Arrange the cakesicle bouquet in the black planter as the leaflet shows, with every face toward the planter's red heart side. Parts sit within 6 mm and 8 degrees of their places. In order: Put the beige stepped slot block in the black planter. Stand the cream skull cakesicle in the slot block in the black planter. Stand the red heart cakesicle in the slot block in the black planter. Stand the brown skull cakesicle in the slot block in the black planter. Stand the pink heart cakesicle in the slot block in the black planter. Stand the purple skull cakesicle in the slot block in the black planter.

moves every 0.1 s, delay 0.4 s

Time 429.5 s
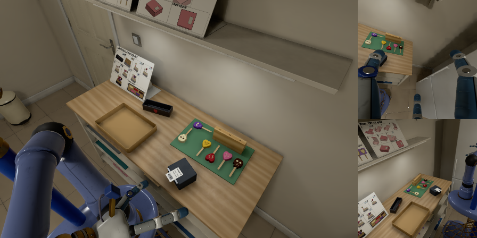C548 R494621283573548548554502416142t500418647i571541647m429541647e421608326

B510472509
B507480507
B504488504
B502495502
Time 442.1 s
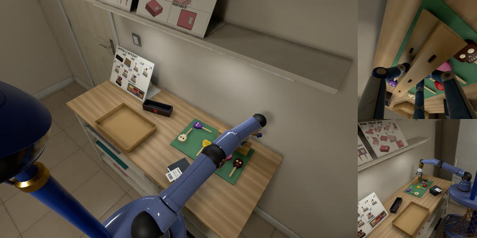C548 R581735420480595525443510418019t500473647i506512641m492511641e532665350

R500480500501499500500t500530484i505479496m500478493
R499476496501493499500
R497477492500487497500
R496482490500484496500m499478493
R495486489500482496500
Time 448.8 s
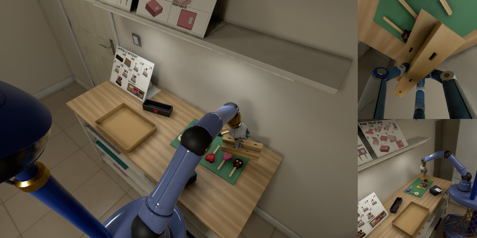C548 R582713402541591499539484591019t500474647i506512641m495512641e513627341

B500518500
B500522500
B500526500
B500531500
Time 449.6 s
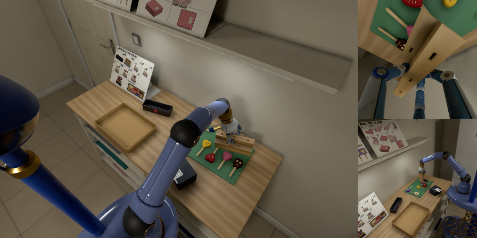C548 R571713412541591499539484591019t500474647i506512641m495512641e502627350

B500548500
B500550500
B500552499
B499554499
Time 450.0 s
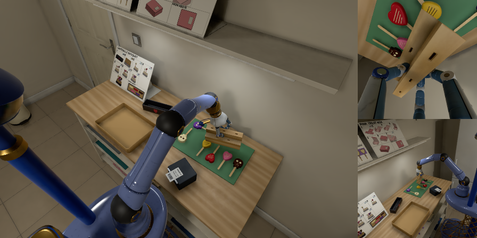C548 R558713424541591498539484591019t500474647i506512641m495512641e488627362

B499555500
B500556500
B500557499
B500558499
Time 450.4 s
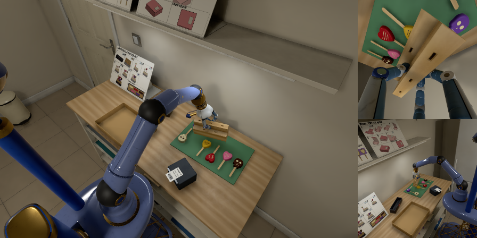C548 R541714438541591498539484591019t500474647i506512641m495512641e471627377

B500558500
B500557500
B500555499
B500554499
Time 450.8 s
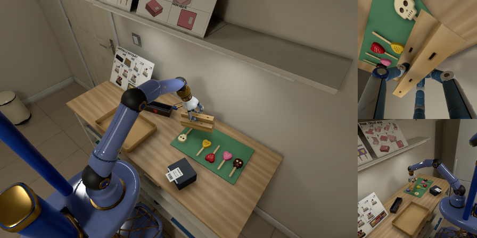C548 R523713454541591498539484591019t500474647i506512641m495512641e453627393

B500553500
B499551500
B499549500
B500546499
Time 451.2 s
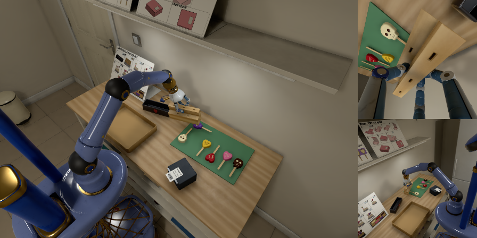C548 R505713470541591498539484591019t500474647i506512641m495512641e434627409

B500543499
B500539500
B500536500
B500532500
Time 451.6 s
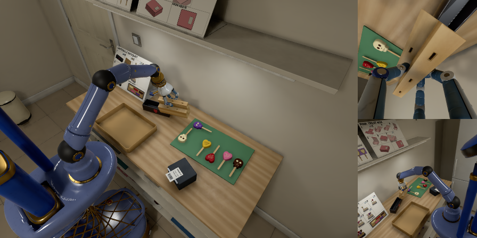C548 R488713484541591498539484591019t500474647i506512641m495512641e418627423

B500528500
B500524500
B500520499
B500515500
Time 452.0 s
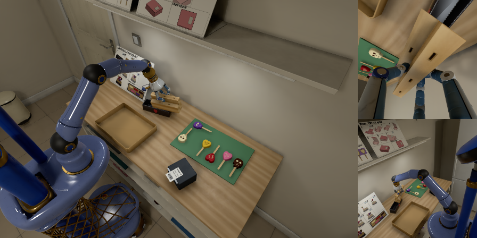C548 R476713495541591498539484591019t500474647i506512641m495512641e406627434

B500510500
B500506500
hold
hold
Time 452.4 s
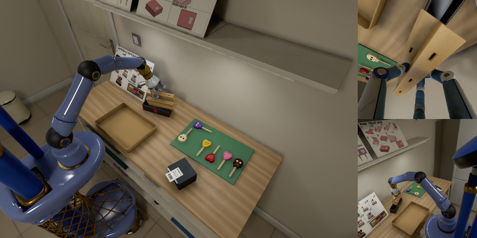C548 R470713501541591498540484591019t500474647i506512641m495512641e400627440

hold
hold
hold
R496499502
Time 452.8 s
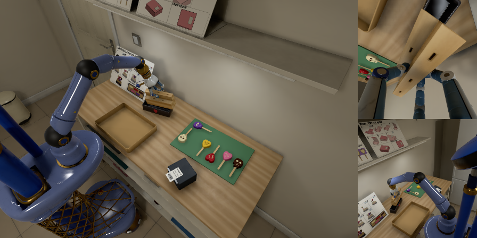C548 R469713502541591498540484591019t500474647i506512641m495512641e399627441

R492500505501500500500
R488501509
R487501510501500501500
R489501508501500501500
R492500505
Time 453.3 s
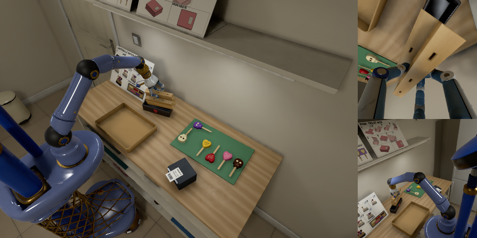C548 R468714502541591498540484590019t500474647i506512641m495512641e398627441

R496499502
hold
R500499500i488484488m512484488
hold
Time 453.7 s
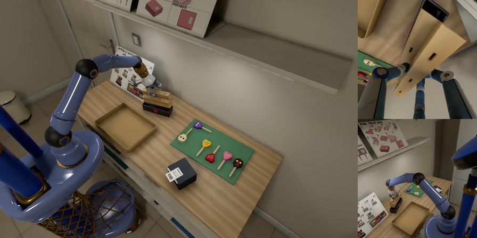C548 R463715506540592500540483590019t500474647i506512641m495512641e396627443

hold
hold
R499499499
R499502500501500500500
R499504500
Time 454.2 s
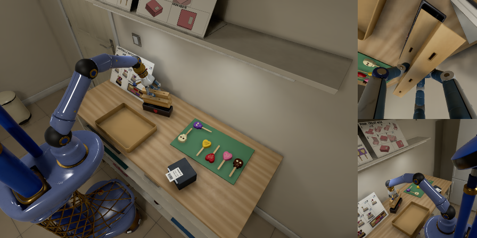C548 R463715507540592500540483590019t500474647i506512641m495512641e396627443

R500504500
R500504500
R499504500
R499504499
R499504500
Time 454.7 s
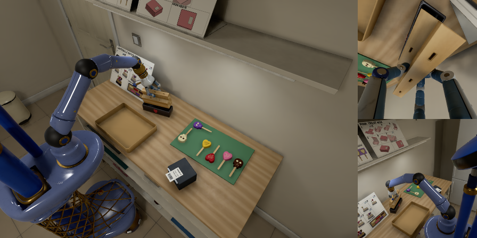C548 R462717507540592501540482590019t500474647i506512641m495512641e397627443

R498504500
R497502501
R495499502
R495499502500500501500
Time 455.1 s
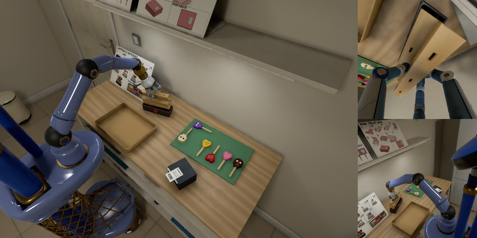C548 R462719507540592501540482590019t500474647i506512641m495512641e397628444

R498501500501500503500
R502502499502499504500
R504502499502498504500
R503501498501499504500
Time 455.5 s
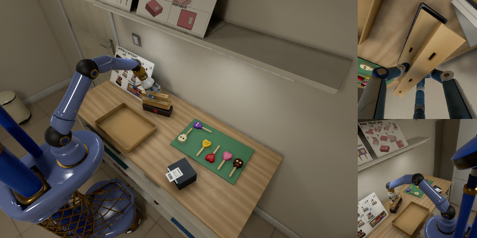C548 R461720508540592501540482590019t500474647i506512641m495512641e396628444

R501500496
R499499494
R497498494
R498498496499500501500
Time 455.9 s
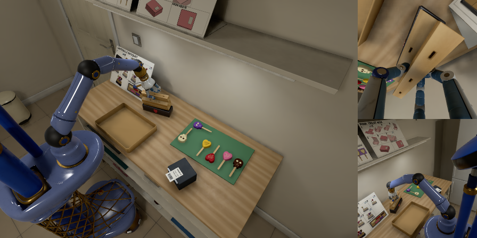C548 R462722508535594504539482590019t500474647i506512641m495512641e400629443

R501500501496500502500
R502501504493500503500
R502501505492500503500
R502501505493500503500
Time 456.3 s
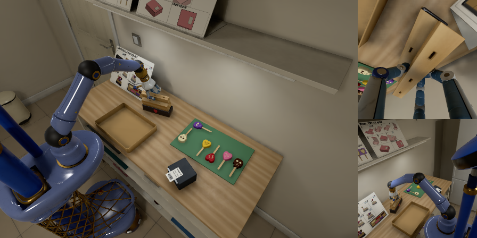C548 R461722506533594504539483590019t500474647i506512641m495512641e400628441

R501501505493500503500
R501502505493500502500
R502502505494500502500
R502502504494500502500
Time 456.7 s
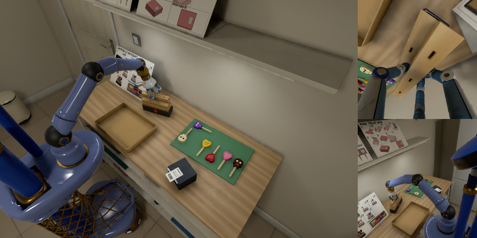C548 R462723507529595495540492591019t500474647i506512641m495512641e402635447

R502503504495500502500
R501503504495500502500
R500503502
R500504501
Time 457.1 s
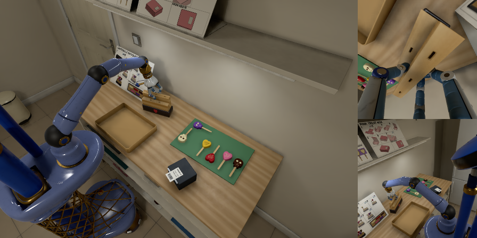C548 R463724509526596486540502592019t500474647i506512641m495512641e404644452

R500504500
R500504500
R500504500
R500504500
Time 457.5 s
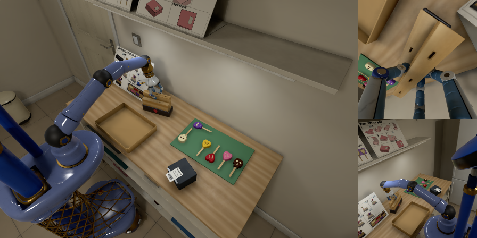C548 R464726510523595481540508591019t500474647i506512641m495512641e405650455

R500504500
R500504500
R500504500
R500504500
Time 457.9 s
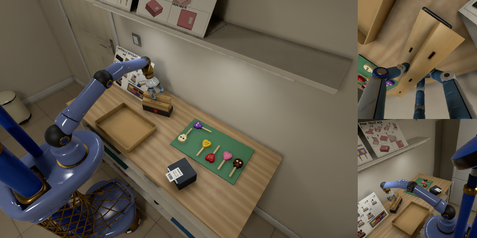C548 R464728510524595481540508591019t500474647i506512641m495512641e406651455

R500504500
R500504500
R500504500
R499504500
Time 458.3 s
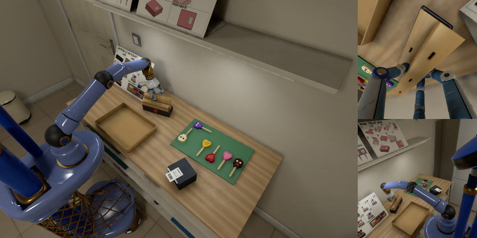C548 R464731511524595481540508591019t500474647i506512641m495512641e406652456

R499504500
R500505500
R500505500
R500503499
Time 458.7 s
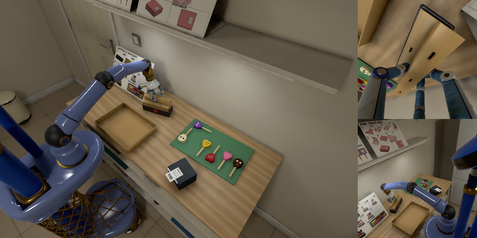C548 R464733511524595481540508591019t500474647i506512641m495512641e406653456

R500499500
hold
hold
hold
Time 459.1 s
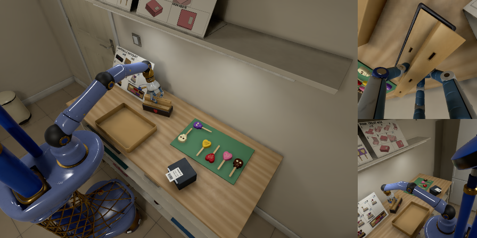C548 R464735511524595481540508591019t500474647i506512641m495512641e406654457

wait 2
Ri486486488m512486489
R499500499t500524489i490488491m509488492
Rt500509495i504496499m495496500
Rt500493499i520505504m479505505
Rt500488500i526508506m474508506
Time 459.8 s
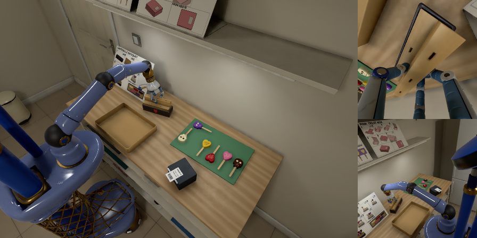C548 R464735511524595481540508591019t500474647i506512641m495512641e406654457

Rt500487501i527508505m473508505
Rt500492501i516504502m484505502
Rt500498500i505501500m494501500
Ri499499500m500499500
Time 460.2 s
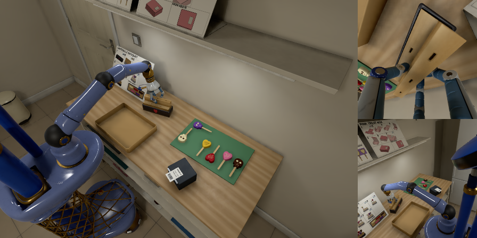C548 R464735511524595481540508591039t500469646i521516645m480516645e406654456

R499496501t500501500m502499500
R498490502
R496483503
R494477504
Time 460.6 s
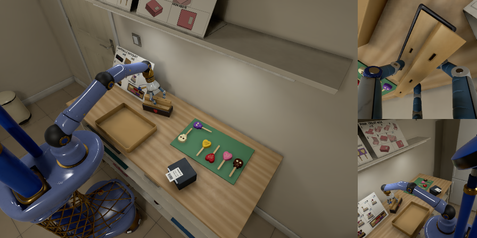C548 R464735511524595481540508591063t500462646i535520646m465520647e406654456

R493473505
R493471505
R493474505
R495479504
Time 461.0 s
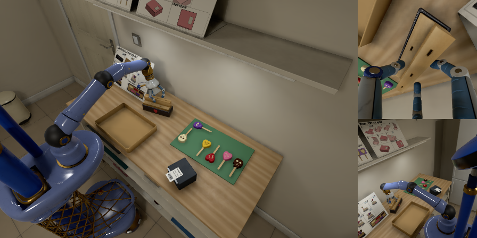C548 R462728512524595481540508591060t500462647i533519647m467519647e405651456

R497487502
hold
R499499500
hold
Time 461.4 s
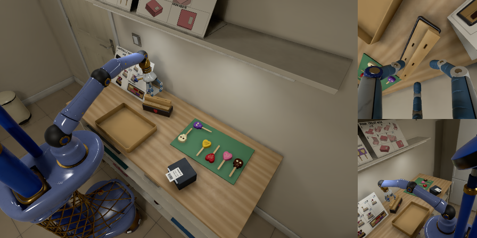C548 R459717514524595481540508591060t500462647i533519647m467519647e402649457

hold
B500498500
B500493500
B500486500
